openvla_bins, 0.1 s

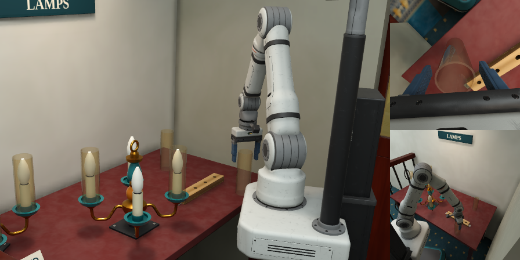R 194 107 1866, -4 95 30, -94 7 -33, 82. Camera 809, 4 -95 -30

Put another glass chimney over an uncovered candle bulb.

128 128 128 128 128 128 124
